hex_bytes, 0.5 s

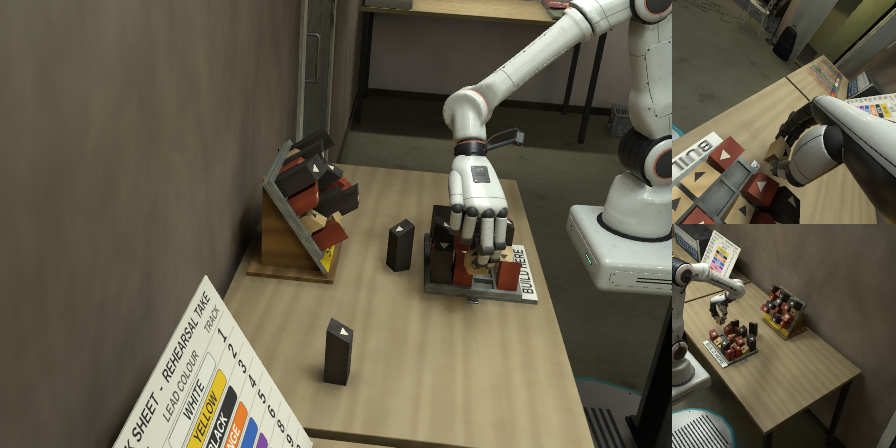R 329 693 1327, -1 100 -1, 12 -1 -99, 34, tips 22 39 176, 34 94 178, 9 94 178, -14 58 83, -30 58 75. Base. Camera 814, 3 44 90, 100 -6 0

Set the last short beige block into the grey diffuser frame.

9D55C87297FB7FFABBDC88008008008008008008008008007F281E7DE7F28177E0800800800
